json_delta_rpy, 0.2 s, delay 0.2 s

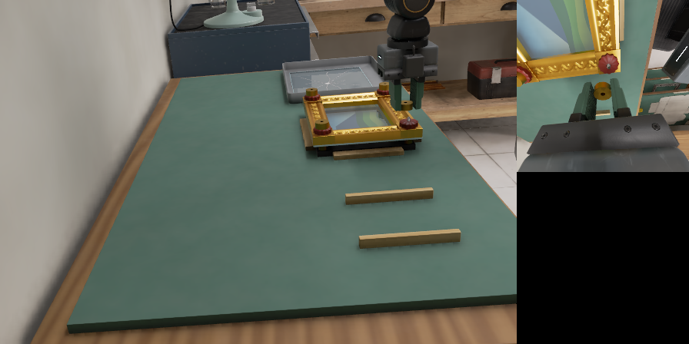R 410 159 119, 0 0 -100, -94 -34 0, 26. Base. Camera 359 1165 448, 30 -86 -42, -95 -29 -8

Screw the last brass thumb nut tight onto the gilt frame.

{"arm": {"position": {"x": -2.2, "y": -6.7, "z": 1.6}, "rotation": {"roll": 0.1, "pitch": 0.0, "yaw": 21.8}, "grip": 0.00}}
